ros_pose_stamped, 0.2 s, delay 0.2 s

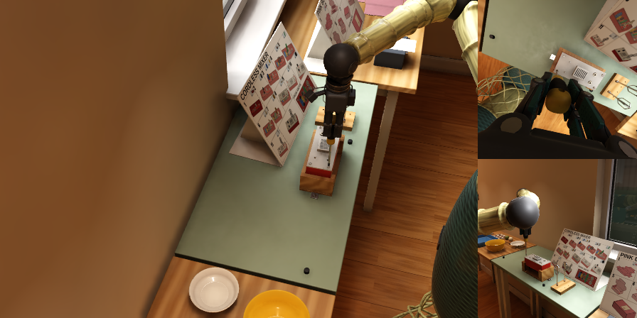R 554 -225 281, 0 0 -100, 28 -96 0, 31. Base. Camera 286 888 1393, 31 -60 -74, -91 -42 -4
pose: {position: {x: 0.5538, y: -0.2249, z: 0.2809}, orientation: {x: -0.990, y: -0.142, z: 0.000, w: 0.001}}
gripper: {position: 0.0309}
base: {forward: 0.0000, left: 0.0000, turn_left: 0.000}

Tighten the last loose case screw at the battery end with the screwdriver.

pose: {position: {x: 0.5533, y: -0.2231, z: 0.2812}, orientation: {x: -0.848, y: -0.530, z: 0.000, w: 0.001}}
gripper: {position: 0.0215}
base: {forward: 0.0001, left: 0.0000, turn_left: 0.000}
